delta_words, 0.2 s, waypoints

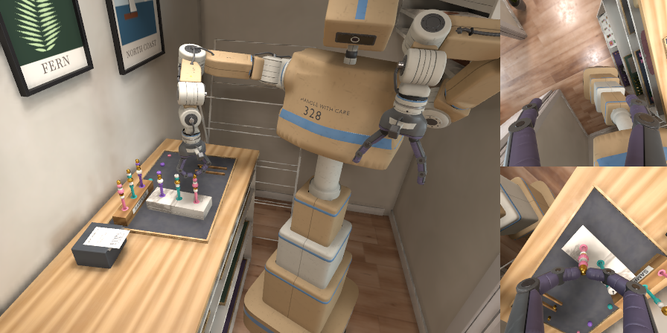R -176 638 909, 0 100 0, -89 0 -46, 7, tips 0 -12 130, 0 11 131. L 340 388 611, 0 100 0, -82 0 57, 126, tips 0 75 146, 0 -74 147. Base. Camera 806, 2 54 84, 100 -4 0

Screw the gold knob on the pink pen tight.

R right 0 tipaway 0 open 4t500497500i500503500 L right 0 tipaway 0 B500500500
